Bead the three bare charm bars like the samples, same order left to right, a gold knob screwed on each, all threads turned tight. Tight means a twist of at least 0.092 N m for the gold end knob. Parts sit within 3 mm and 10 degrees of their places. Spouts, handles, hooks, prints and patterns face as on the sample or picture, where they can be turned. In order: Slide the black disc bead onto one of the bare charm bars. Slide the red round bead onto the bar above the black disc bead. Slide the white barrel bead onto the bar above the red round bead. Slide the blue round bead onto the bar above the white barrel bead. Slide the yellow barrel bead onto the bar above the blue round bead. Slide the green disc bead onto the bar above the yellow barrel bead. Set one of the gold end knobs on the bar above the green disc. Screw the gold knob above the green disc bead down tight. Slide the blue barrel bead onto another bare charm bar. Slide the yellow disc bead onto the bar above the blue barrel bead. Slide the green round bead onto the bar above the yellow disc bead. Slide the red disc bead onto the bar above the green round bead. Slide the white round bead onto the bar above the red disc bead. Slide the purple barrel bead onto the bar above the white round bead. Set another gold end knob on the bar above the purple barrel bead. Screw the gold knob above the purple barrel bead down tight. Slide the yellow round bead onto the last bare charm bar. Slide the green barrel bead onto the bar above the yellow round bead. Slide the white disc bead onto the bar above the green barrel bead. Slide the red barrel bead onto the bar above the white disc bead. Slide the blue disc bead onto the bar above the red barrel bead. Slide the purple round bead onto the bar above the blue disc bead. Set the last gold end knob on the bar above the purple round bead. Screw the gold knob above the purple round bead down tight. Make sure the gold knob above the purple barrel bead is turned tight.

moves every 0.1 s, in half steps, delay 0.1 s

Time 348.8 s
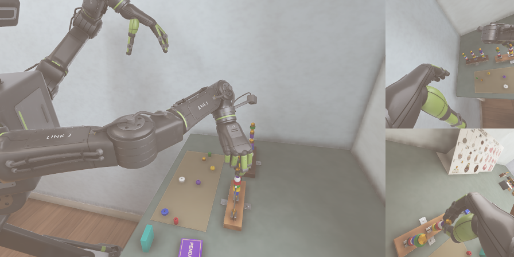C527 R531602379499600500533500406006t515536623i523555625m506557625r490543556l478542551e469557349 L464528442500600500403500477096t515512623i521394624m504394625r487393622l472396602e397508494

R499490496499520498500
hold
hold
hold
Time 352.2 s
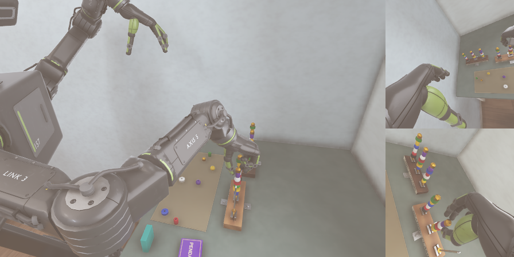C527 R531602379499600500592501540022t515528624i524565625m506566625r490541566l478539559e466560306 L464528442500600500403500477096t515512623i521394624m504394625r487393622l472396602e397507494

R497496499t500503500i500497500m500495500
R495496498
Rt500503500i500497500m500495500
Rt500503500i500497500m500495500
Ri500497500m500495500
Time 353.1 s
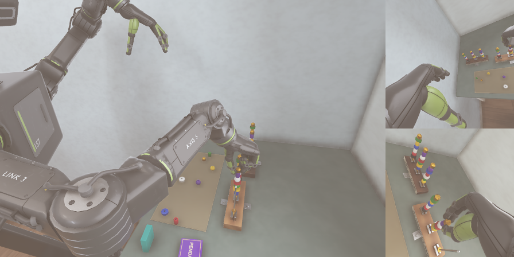C527 R530602379499600500592501540010t515534625i524558626m506560626r490541566l478539559e466560305 L464528442500600500403500477096t515512623i521394624m504394625r487393622l472396602e397507494

Rt501509497i499495498m500494498r500500499
Rt502518493i498492496m500490495r500500497l501500497
Rt502519494
R497496499502512499500t502517494m499492497r500500497
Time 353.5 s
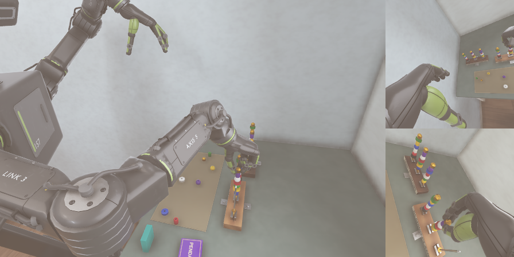C527 R530602379499600500592501540006t515536624i524557625m507557625r490541563l479539557e466560305 L464528442500600500403500477096t515512623i521394624m504394625r487393622l472396602e397507494

R497496499502534499500i498492497r500500497l501500498
R498496501500550500500l501500498
R498496501500556500500m500492496r500500497l500500498e510490533
R499494498500544500500m500491496l500500498
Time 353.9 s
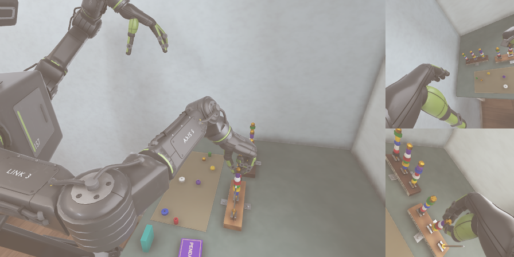C527 R530602379499600501600501509006t513537624i524556625m506558626r490540560l479539555e467560309 L464528442500600500403500477096t515512623i521394624m504394625r487393622l472396602e397507494

Rt505517494m500490495r500501497l500500498
R499496498500506500500t507519493i498492497m500488494l500501498
Rt508522491i498491496m500487493r500501498l500501498
Rt508523491i498490496
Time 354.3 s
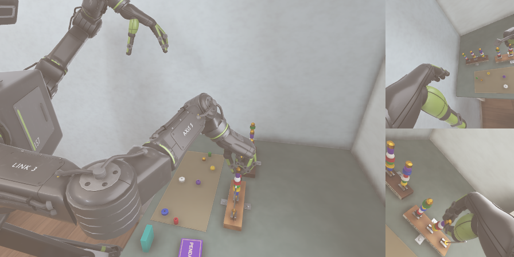C527 R530602379499600501600501499006t512536624i524555625m507559625r490541558l479540552e468559311 L464528442500600500403500477096t515512623i521394624m504394625r487393622l472396602e397507494

R497496499498508501500r499501499l500501499
R497494499498524501500m498487494r499501499
R497494499500526500500
R499496498499514498500
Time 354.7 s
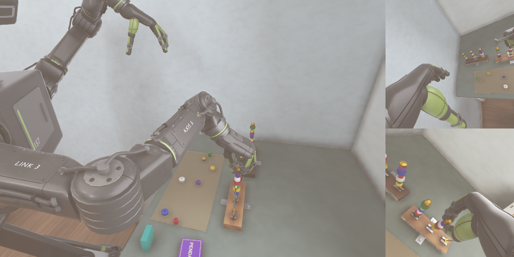C527 R530602379499600500599501487005t512537624i525555625m507559625r490542556l478541551e468559314 L464528442500600500403500477096t515512623i521394624m504394625r487393622l472396602e397507494

Rt509523490m499486493r500501499
R499494498500502500500
hold
hold
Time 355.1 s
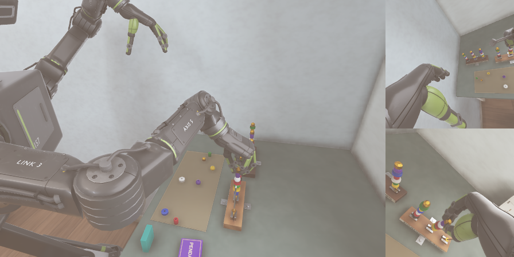C527 R530602379499600500599501485005t513537624i525555625m507558625r490543556l478541551e469559315 L464528442500600500403500477096t515512623i521394624m504394625r487393622l472396602e397507494

R497494499500514500500
R497494499500528500500t510523490l500501500
R499494498500522500500
hold
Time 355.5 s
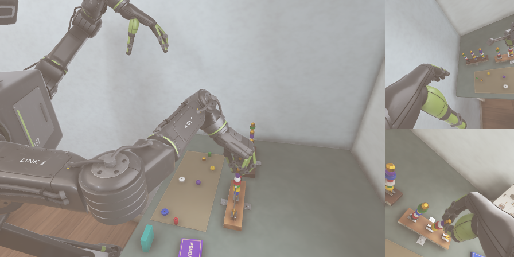C527 R530602379499600500596501472005t514536624i525555625m507558625r490543556l478542551e469559318 L464528442500600500403500477096t515512623i521394624m504394625r487393622l472396602e397507494

hold
hold
R497496499499516498500
R497496499499530498500t510524490e504494528
R498494501500526500500
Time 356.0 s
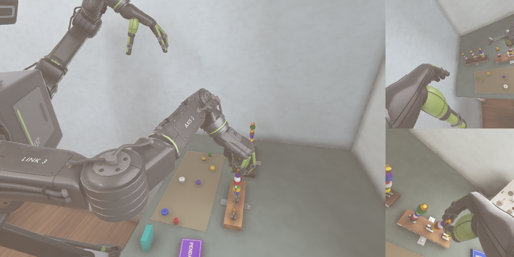C527 R530602379500600500593500464005t514537624i525555625m507558625r490543556l478542551e470559321 L464528442500600500403500477096t515512623i521394624m504394625r487393622l472396602e397507494

R499494498500516500500
R499496498
Rt503522491i497491496m498485493
Rt493517493m499488495
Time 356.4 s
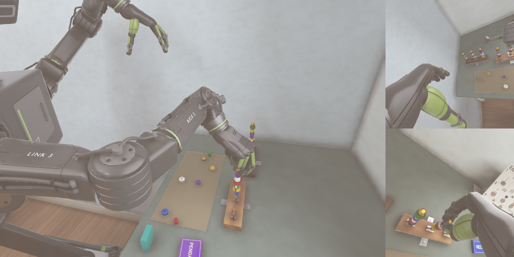C527 R531602379500600500589500455000t526547620i524553624m507557625r490543556l478542551e470558323 L464528442499600500403499477096t515512623i521394624m504394625r487393622l472396602e397507494

hold
R495496498500500500500i498490496m500491495
Ri498489496m499490495
hold
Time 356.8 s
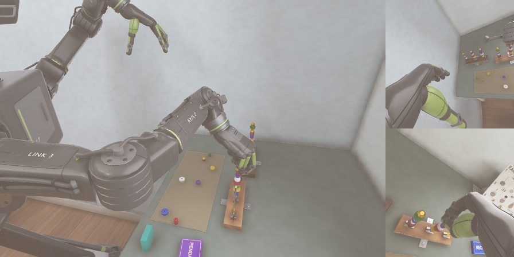C527 R531602379500600500589500454000t526549620i524556625m507555624r490543556l478542551e470558323 L464528442500600500403500477096t515512623i521394624m504394625r487393622l472396602e397507494

Rt492511495i497487495
Rt495510495m499490495
Rt494505498i498491497m499494497r500500501l501499501
Rt492491502i499501499m500503499r500499504l501498505
R494498500t490479504i500510500m500511501r500499506l501498507
Rt489476504i500511500m500513501r500498508l500499504
Rt487474504
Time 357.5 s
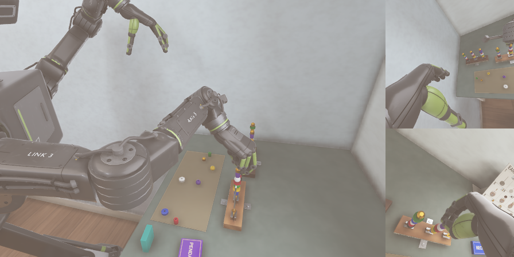C527 R532601379501600500589500454005t525542621i524562625m506561625r490542561l479540557e470558323 L464528442500600500403500477096t515512623i521394624m504394625r487393622l472396602e397507494

Rt488482501l500500502
Rt497496501m500501500r500500502
Rt501504501
hold
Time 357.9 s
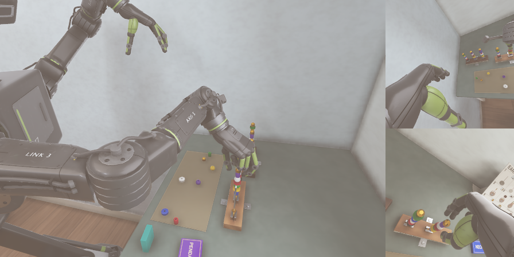C527 R531602378500600500589500455032t513521624i524568626m506568625r490540566l478540559e470558323 L463528442500600500403500477096t515512623i521394624m504394625r487393622l472396602e397507494

Rt502504500i500499500l501499501
hold
hold
R496498500500492500500t500503500i500498500m500498500
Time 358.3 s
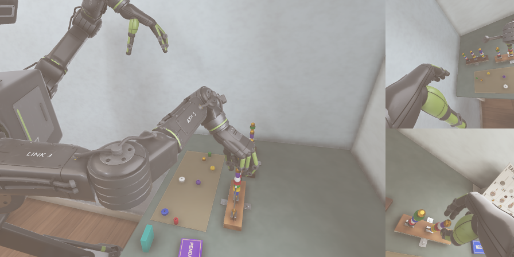C527 R531602379500600500589500455027t515526625i524567626m506568625r490540567l479539560e470558323 L464528442500600500403500477096t515512623i521394624m504394625r487393622l472396602e397507494

R493498498500480500500t500506499i500497499m500498499r500500499l500500499
R493498498501460502500t500501500i500499500m500499500l500500499
R497498499501440502500t500500499m500499500l500501500
R499498498502430499500t500499500l500500501
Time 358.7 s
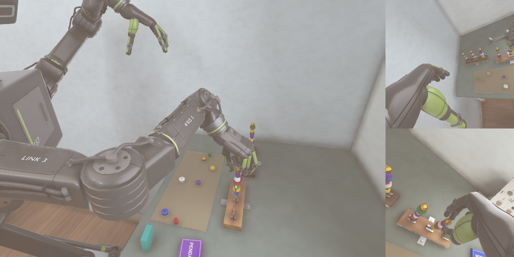C527 R530602379499600500598501482022t515529624i524565626m506566625r490540566l479539559e469559316 L464528442500600500403500477096t515512623i521394624m504394625r487393622l472396602e397507494

R497498499502428499500
R497498499500430500500e488498457
R497496499500434500500
R499496498502460499500
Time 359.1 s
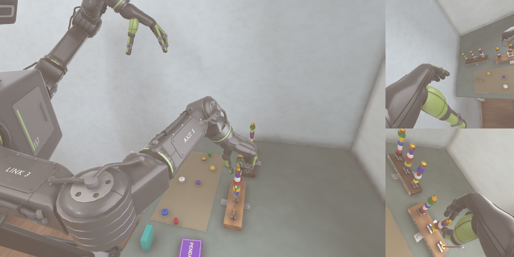C527 R530602379499600500594501534022t515529624i524566626m506565625r490540566l478539560e466559306 L464528442500600500403500477096t515512623i521394624m504394625r487393622l472396602e397507494

R499498498502486499500
R498498501
hold
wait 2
R497500499498500501500t500504500i500494500m500496500
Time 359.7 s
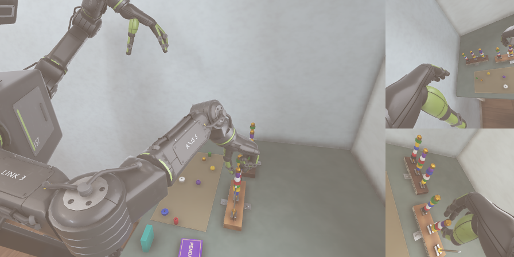C527 R530602379500600501592500540022t515529624i524566626m506565625r490540566l478539560e466560305 L464528442500600500403500477096t515512623i521394624m504394625r487393622l472396602e397507494

R497500497
Rt500504500i500494499m500495500
R497498499t500504500i500494499m500495500
Ri500499500m500495500
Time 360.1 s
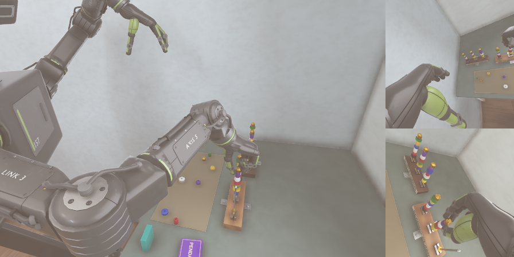C527 R530602378499600500592501540012t515533624i524559625m506560625r490540566l478539560e466560305 L464528442500600500403500477096t515512623i521394624m504394625r487393622l472396602e397507494

Rt500504500m500501500
Rt500503499i499497499m500498499
Rt501512496i498492498m500493497r500500498l501500498
Rt502520492i498488496m499488495r500500497l501500497
Rt502521491i498487495m499488494r500500497
Rt502522491i497487495m499488494r500500497l501500497
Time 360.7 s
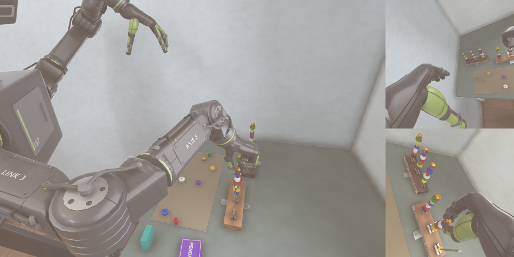C527 R530602379499600500592501540007t515536624i524557625m506559625r490540563l479539558e466560305 L464528442500600500403500477096t515512623i521394624m504394625r487393622l472396602e397507494

R499498498499504498500t501514495i498493497m500491496r500500497
R499496498499524498500r500500497l501500498
R499496498500544500500t501517494i498492497m500490496r500500497l500500498
R499496498500554500500t501514495i498493498m500491496l500500498
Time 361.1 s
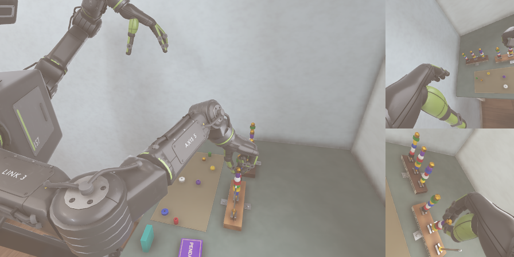C527 R530602379500600500596500529006t515537624i524556625m506559625r490540560l479539555e466560307 L464528442500600500403500477096t515512623i521394624m504394625r487393622l472396602e397507494

R499496498500552500500r500501497l500500498
R499496498500532500500l500501498
Rt504515495
R497496497499502498500
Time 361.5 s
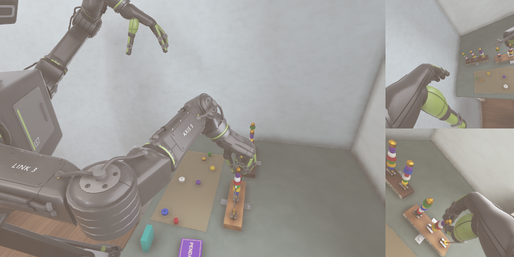C527 R530602379499600500600501499006t513536624i524556625m506558625r490541557l479540552e468560312 L464528442500600500403500477096t515512623i521394624m504394625r487393622l472396602e397507494

Rt505518494i498491497m500491496r499501499l500501499
Rt505520492i498490496m500489495
R499496498500502500500t505521491i497489495r500502499l500501499
R499496498500516500500
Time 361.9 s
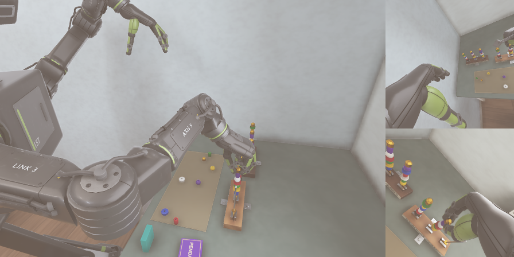C527 R530602379500600500600500499005t513537624i525556625m507558625r490542556l478541551e468560312 L464528442500600500403500477096t515512623i521394624m504394625r487393622l472396602e397507494

R499496498500528500500l500501500e508490527
R499496498500522500500t506521492
hold
hold
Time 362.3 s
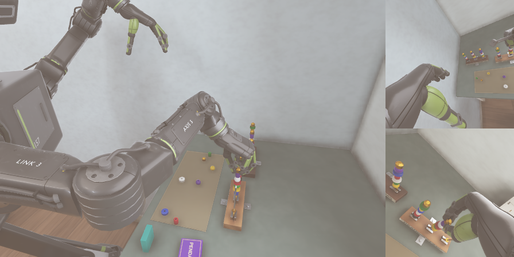C527 R530602379500600500599500484005t513537624i524556625m507558625r490543556l478542551e469559315 L464528442500600500403500477096t515512623i521394624m504394625r487393622l472396602e397507494

R499496498500514500500
R499496498500524500500
R499496498500518500500
Rt508522491
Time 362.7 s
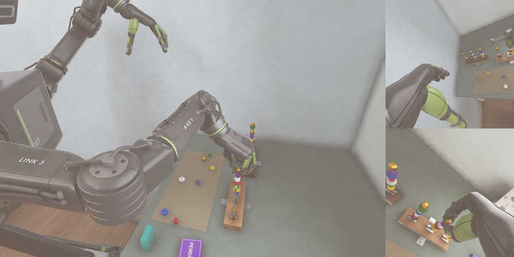C527 R530602379500600500597500474005t512536624i524556625m507558625r490543556l478542551e469559318 L464528442500600500403500477096t515512623i521394624m504394625r487393622l472396602e397507494

R497496499500502500500
hold
R499496498500502500500
R499496498500514500500
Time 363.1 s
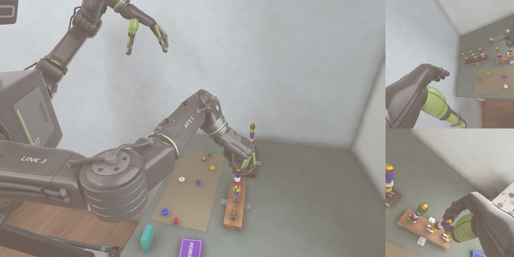C527 R530602379500600500596500472005t512536624i524555625m507558625r490543556l478542551e469559318 L464528442500600500403500477096t515512623i521394624m504394625r487393622l472396602e397507494

R499496498500524500500t510522490m499488494
R499496498500518500500
hold
R497496499500502500500
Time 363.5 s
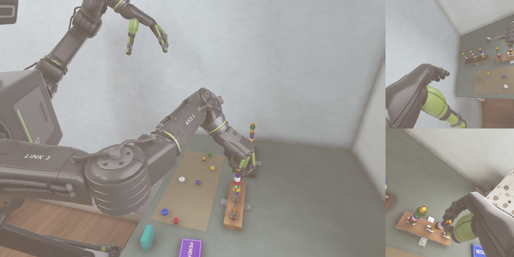C527 R530602379500600500592500461006t512536623i524555624m507558625r490543556l478542551e470559321 L464528442500600500403500477096t515512623i521394624m504394625r487393622l472396602e397507494

hold
R497496497500502500500
R499496498500508500500t511523491i498491497
R499496498500514500500
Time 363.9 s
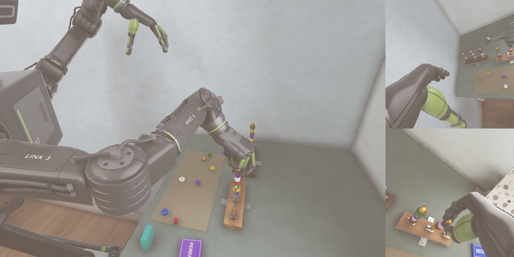C527 R530602379500600500591500459006t513536623i524555624m507558625r490543556l478542551e470559322 L464528442500600500403500477096t515512623i521394624m504394625r487393622l472396602e397507494

R497494499500512500500
R497496499
hold
hold
R499496498500496500500t509518493i498494497m498490495
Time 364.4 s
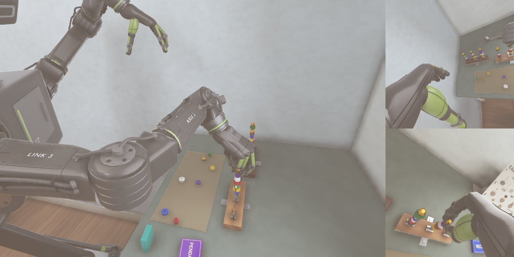C527 R530602379500600500589500455006t513536623i524555625m507558625r490543556l478542551e470559323 L464528442500600500403500477096t515512623i521394624m504394625r487393622l472396602e397507494

R499496498500492500500t503506498i499498499m499496498
R499496496500486500500t500499500i500501500m500501500
R499496496500476500500t500497500i500503500m501503500
R497498497500446500500t500495500i500505500m501505500
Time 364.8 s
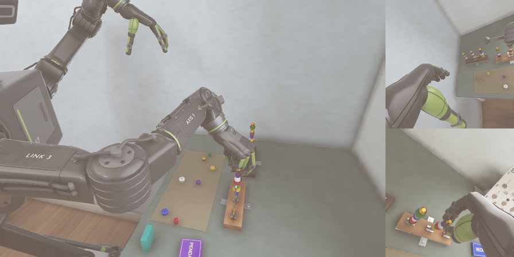C527 R530602379500600499593500463009t512534624i524556625m507559625r490543556l478542551e470559320 L464528442500600500403500477096t515512623i521394624m504394625r487393622l472396602e397507494

R497498499501416502500t502494500i500509500m500506500r500498504l501498502e485502431
R497500499501402502500r500499504l500499503
R497500499501406502500t502498500r500498507l501498505
R497500499502440499500l500499503
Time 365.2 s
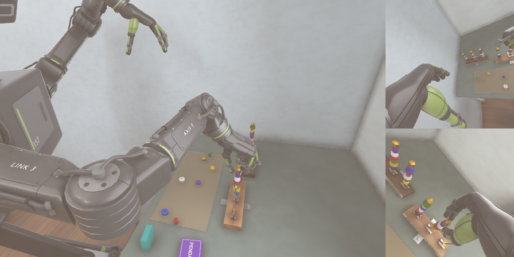C527 R530602379499600499597501523022t514528624i524565625m507565625r490542559l478541553e466560307 L464528441500600500403500477096t515512623i521394624m504394625r487393622l472396602e397507494

Rr499500503l501498503
Rr500500502l501499503
Rt500500501r500500502
R498498501500500500500l500500502
